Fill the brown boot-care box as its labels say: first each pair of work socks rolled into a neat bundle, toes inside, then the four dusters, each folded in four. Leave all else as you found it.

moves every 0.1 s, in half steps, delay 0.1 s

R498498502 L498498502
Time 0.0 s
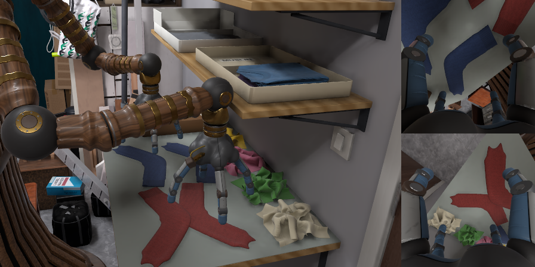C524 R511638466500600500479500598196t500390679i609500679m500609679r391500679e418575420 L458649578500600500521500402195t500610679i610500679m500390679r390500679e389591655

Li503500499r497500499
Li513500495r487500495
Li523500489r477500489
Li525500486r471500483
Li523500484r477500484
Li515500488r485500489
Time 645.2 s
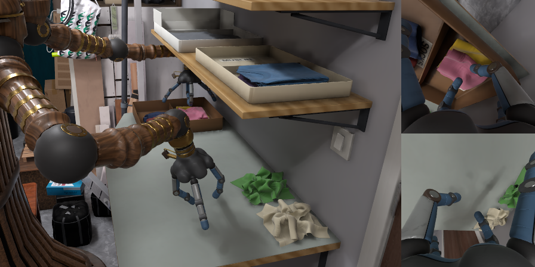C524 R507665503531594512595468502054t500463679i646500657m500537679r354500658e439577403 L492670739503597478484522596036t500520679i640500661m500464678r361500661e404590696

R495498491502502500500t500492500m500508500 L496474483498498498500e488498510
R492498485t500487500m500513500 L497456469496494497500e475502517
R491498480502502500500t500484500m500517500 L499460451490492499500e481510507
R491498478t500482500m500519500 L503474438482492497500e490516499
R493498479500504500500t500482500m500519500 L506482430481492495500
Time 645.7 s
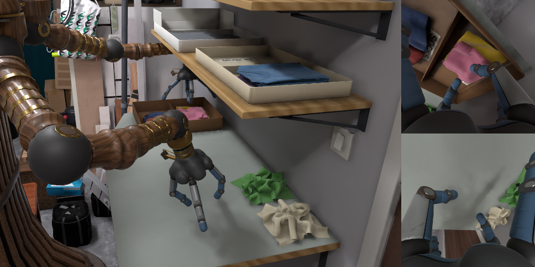C524 R506665500531594513595468500078t500451679i646500657m500548679r354500658e437577400 L492663733505597475481526595039t500520679i640500661m500461679r361500661e397593699

R491498478500504500500t500485500m500516500 L507488424481494495500
R489498476502504500500 L510490423484496498500
R489498476502504500500 L510490423488496498500
R490498474502504500500 L512490421488498496500
R488498474502504500500 L512490419488498496500e498526488
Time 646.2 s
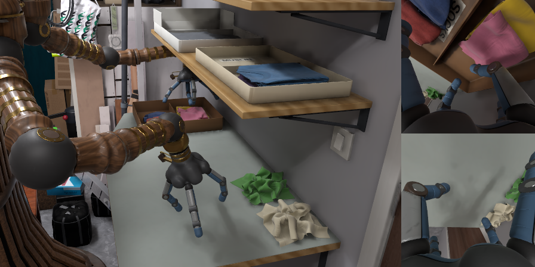C524 R504665494532594513595469496119t500431679i646500657m500569679r354500658e431577396 L495660712510592462477539589039t500520679i640500661m500461679r361500661e392602697

R488498472500504500500 L515492415488498498500e502522486
R490498474500504500500 L517494416490498499500
R490498474502504500500 L517498412492498499500
R489498476502504500500 L518498408496496497500
R489498476502504502500e487492492 L519498404498496500500
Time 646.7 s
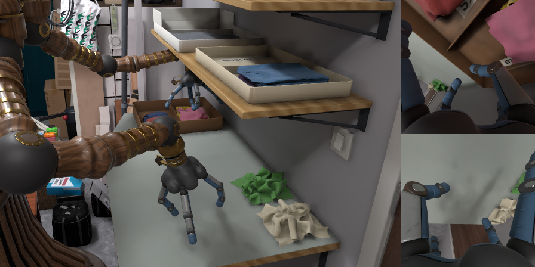C524 R501664487532594513595469492120t500430679i646500657m500569679r354500658e424576392 L500658688513588454475547585039t500520679i640500661m500461679r361500661e391611693

R489498478e489490492 L519498404500496500500
R491498480500504500500e487496492 L522500404500496500500
R491498482e487498492 L523502400500494500500
R492496483502502500500 L525504399504488501500e522516473
R492496485502502500500 L522506404506486503500e524514473
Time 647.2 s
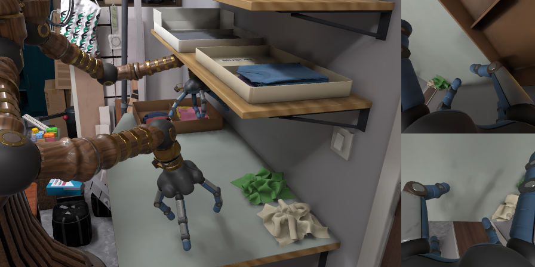C524 R499664481532594512595469489120t500430679i646500657m500569679r354500658e418575389 L506658661515588456471547583039t500520679i640500661m500461679r361500661e393618685

R496498489500502500500 L513502441504490503500e517508482
L503500480
hold
hold
hold
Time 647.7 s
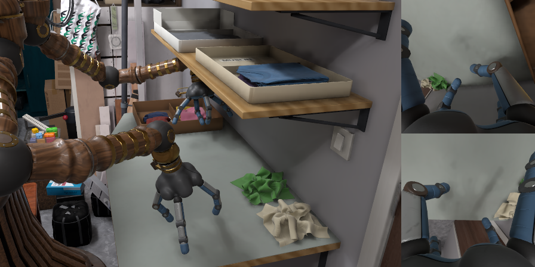C524 R498664479532594513595470488120t500430679i646500657m500569679r354500658e416574388 L510659647517590460464543583039t500520679i640500661m500461679r361500661e396620682

hold
L497498504
R498498500
L497500504
R498498500
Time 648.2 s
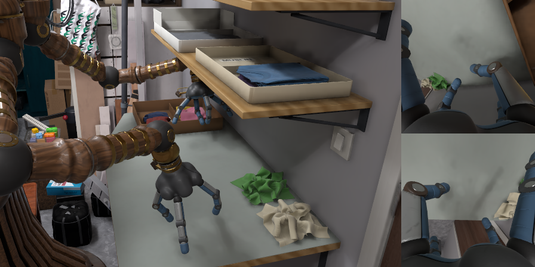C524 R498664479532594513595470488120t500430679i646500657m500569679r354500658e416574388 L510659648517590460464544582039t500520679i640500661m500461679r361500661e396620682

hold
hold
L513506455504490501500t500515500i506500497m500505500r493500496
L528512411508480503500t500521500m500499500
L532512396510476503500t500522500m500493500
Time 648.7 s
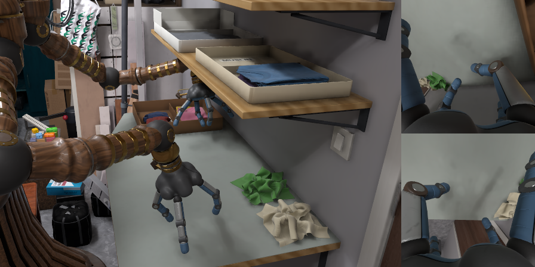C524 R498664479532594513595470488120t500430679i646500657m500569679r354500658e416574388 L512661642518591462459542581045t500527679i644500659m500462679r357500659e397621680

L531508403508472503500t500520500m500486500e540506462
L529504413502468502500t500519500m500482500e534506463
L528502421500464500500t500519500m500481500e530510460
L525502425498464500500t500519500m500481500
L525502429498464500500t500514500m500485500
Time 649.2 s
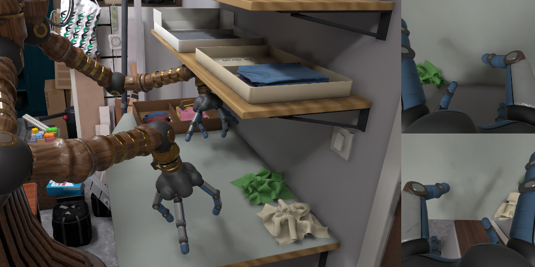C524 R498664479532594513595470488120t500430679i646500657m500569679r354500658e416574388 L521663617525593473435537566097t500559679i646500658m500442679r354500657e407624669

L526502433498466500500
L528502433498466500500
L528502433498466500500
L528502433498468500500e539494455
L528502433498474500500e541488458
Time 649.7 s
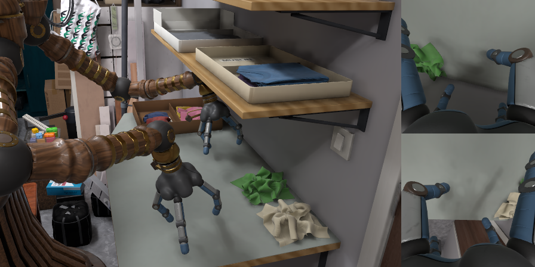C524 R498664479532594513595470488120t500430679i646500657m500569679r354500658e416574388 L530664598532593481416537540120t500570679i646500658m500430679r354500657e416626657

L530502436498478500500
L530502436498480500500
L530502436498482500500
L532504436498484498500
L532502436498484498500
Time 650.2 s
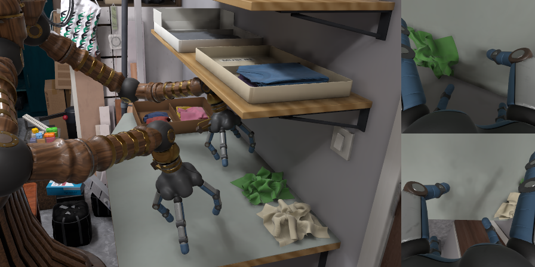C524 R498664479532594513595470488120t500430679i646500657m500569679r354500658e416574388 L539665579534593486409536521120t500570679i646500658m500430679r354500657e427623643

L532502438498484500500
L532504438496484499500e539472445
L534504438496484497500
L531502444498486498500
L517500466498492500500
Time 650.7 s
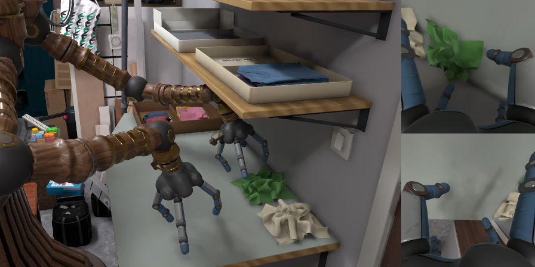C524 R498664479532594513595470488120t500430679i646500657m500569679r354500658e416574388 L549667561536593490407536506120t500570679i646500658m500430679r354500657e437617628

hold
L495498503500500498500
hold
L498498502
hold
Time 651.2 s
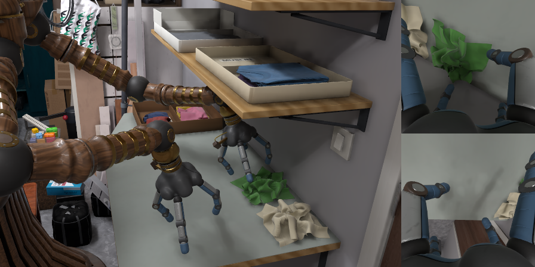C524 R498664479532594513595470488120t500430679i646500657m500569679r354500658e416574388 L550667559536593491407536503120t500570679i646500658m500430679r354500657e439615623

L504508499
L509518497
L510522498
L508526499
L504526499
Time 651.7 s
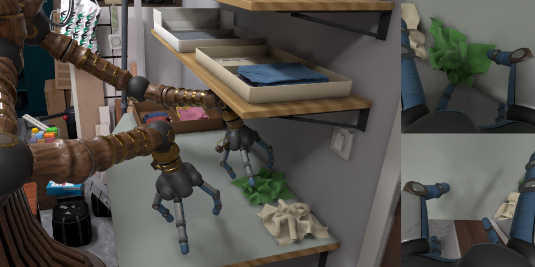C524 R498664479532594513595470488120t500430679i646500657m500569679r354500658e416574388 L553672558536593491407536504120t500570679i646500658m500430679r354500657e439615621

L500522500
L498512502
L495502503
L482502511
L468500524
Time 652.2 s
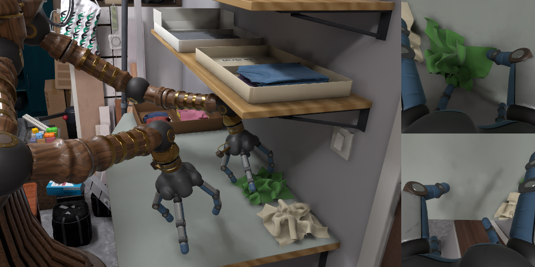C524 R498664479532594513595470488120t500430679i646500657m500569679r354500658e416574388 L553675558536593491407536504118t500568679i646500658m500430679r354500657e439615619

L459500530e476526539
L457500532t500503500
L455500532t500504500
L453500533
L452500535
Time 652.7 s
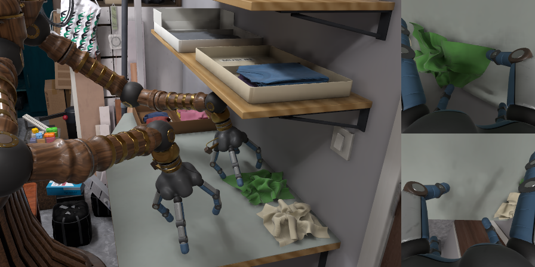C524 R498664479532594513595470488120t500430679i646500657m500569679r354500658e416574388 L542675566536593490407537503119t500568679i646500658m500430679r354500657e432623629

L450502537t500503501
L447502541t500504501
L445500544
L443502544e455528534
L441502544t500504500
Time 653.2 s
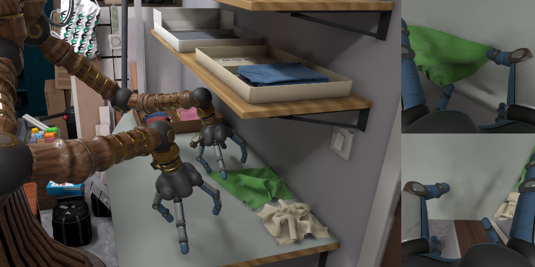C524 R498664479532594513595470488120t500430679i646500657m500569679r354500658e416574388 L529675576537593490407537503119t500569679i646500658m500430679r354500657e419633639

L441502546t500505500
L443502546
L445502546
L447502545
L449502545e451522517
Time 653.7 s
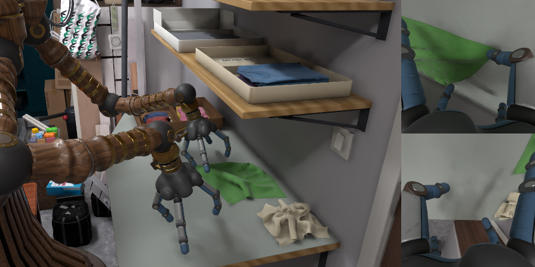C524 R498664479532594513595470488120t500430679i646500657m500569679r354500658e416574388 L514675588536593490407537503120t500570679i646500658m500430679r354500657e404642646

L449502543e453520517
L452502539
L456502538
L458502536
L460502535
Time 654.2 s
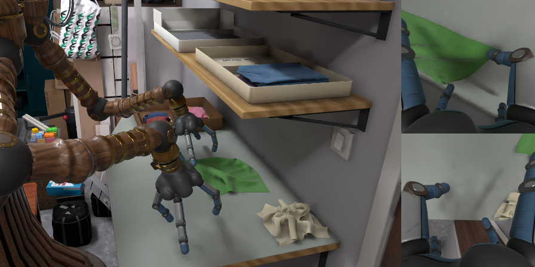C524 R498664479532594513595470488120t500430679i646500657m500569679r354500658e416574388 L502675599536593490407537503120t500570679i646500658m500430679r354500657e390648649

L461502533
L465502531
L477500521t500505501
hold
L498502502t500504500
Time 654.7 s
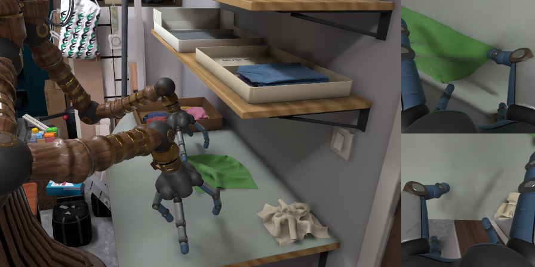C524 R498664479532594513595470488120t500430679i646500657m500569679r354500658e416574388 L494675606536593490407537503121t500570679i646500658m500430679r354500657e380652649

hold
R499498504
R507498523500502500500
R518496543502506498500
R524498554502506498500
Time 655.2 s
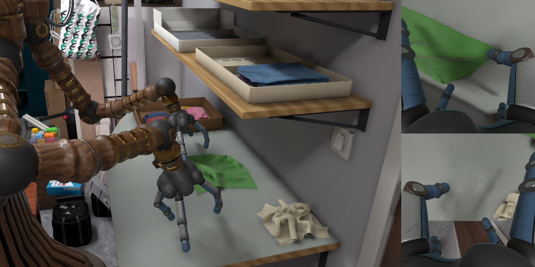C524 R500664482532594513594470486120t500430679i646500657m500569679r354500658e418575389 L494675606536593491407536503121t500571679i646500658m500430679r354500657e381652649

R524498558500506498500 Lt500503501
R525498562500508498500e559518539
R526498569502508498500e560518543 Lt500502501
R527498573502508498500e560524547 Lt500502500
R527498575503506496500e559526553
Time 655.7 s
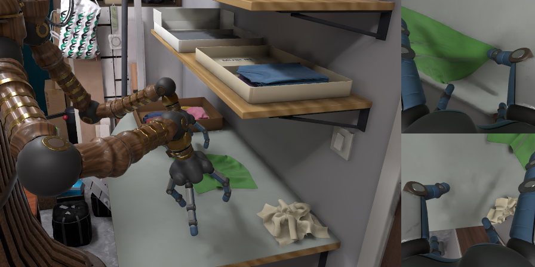C524 R508664499534593512593469479120t500430679i646500657m500569679r354500658e433581399 L494675606535593491407536503121t500571679i646500658m500430679r354500657e381652649

R527500577503504496500e558522557 Lt500502500
R525502577
R521506574500502498500
R520510570 Lt500501500
R517512565e544514557
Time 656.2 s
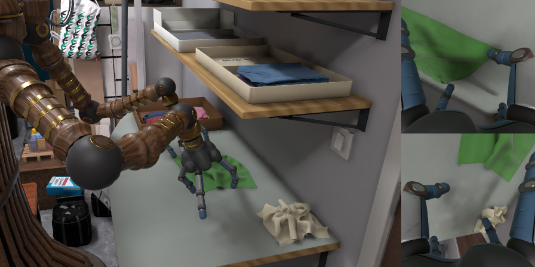C524 R516665520535593512592468475120t500430679i646500657m500569679r354500658e449587415 L494675606535593491407536503121t500571679i646500658m500430679r354500657e381652649

R515512561e540508555
R514512557
R511512550
R504506529
hold
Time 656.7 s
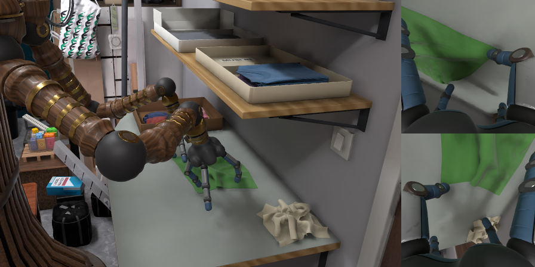C524 R520669535535593512592468475120t500430679i646500657m500569679r354500658e459591429 L494675606535593491407536503120t500570679i646500658m500430679r354500657e381652649

hold
hold
Lt500501501e501498508
Le504488527
Le508478542
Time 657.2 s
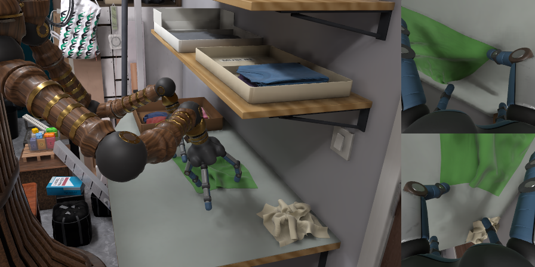C524 R520669535536593512591468475120t500430679i646500657m500569679r354500658e459592430 L494675606535593491407536503120t500570679i646500658m500430679r354500657e381652649

Lt500501500e507472548
Le509470548
Le511468548
Le513466548
Le513462548
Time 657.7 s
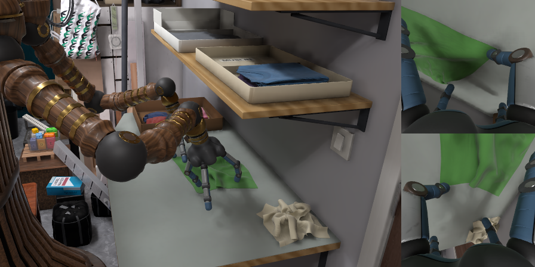C524 R520669535536593512591468475120t500430679i646500657m500569679r354500658e459592429 L494675606535593491407536503120t500570679i646500658m500430679r354500657e384644662

Le513460548
Le515458547
Le517454545
Le518452543
Le515458537
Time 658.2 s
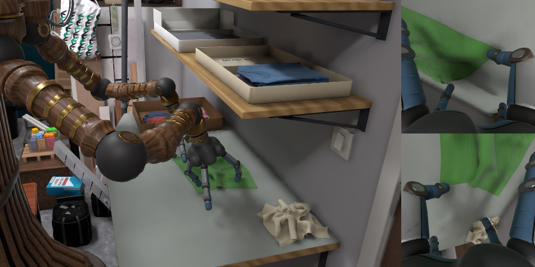C524 R520669535536593512591468475120t500430679i646500657m500569679r354500658e459592429 L494675606536593491407536503120t500570679i646500658m500430679r354500657e388633675

Lt500501500
hold
hold
R501512504
R505528507
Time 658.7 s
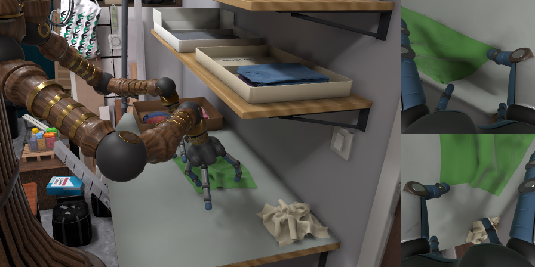C524 R520669535536593512591468475120t500430679i646500657m500569679r354500658e459592429 L494675606535593491407536503120t500570679i646500658m500430679r354500657e391627679

R503532507e504512515
R501526504 Lt500501500
R500514502
R494504499
R481502495500500500500
